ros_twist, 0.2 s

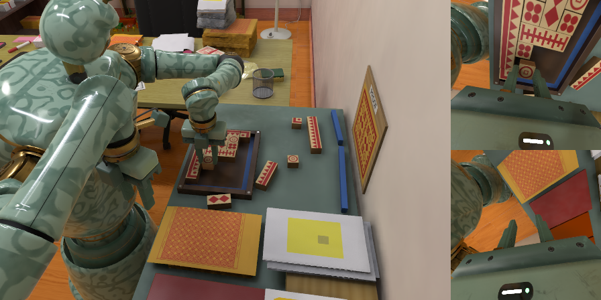R 337 -221 1041, 0 -1 -100, 94 -33 0, 39. L 389 68 867, 0 0 -100, 100 1 0, 30. Base. Camera 592 -574 1511, -17 72 -68, 98 17 -6

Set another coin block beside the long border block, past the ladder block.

right_twist: {linear: {x: 0.000, y: 0.000, z: 0.000}, angular: {x: 0.00, y: 0.00, z: 0.00}}
right_gripper: {position: 0.039}
left_twist: {linear: {x: 0.006, y: -0.004, z: -0.071}, angular: {x: -0.04, y: -0.01, z: 0.00}}
left_gripper: {position: 0.000}
cmd_vel: {linear: {x: 0.000, y: 0.000}, angular: {z: 0.00}}
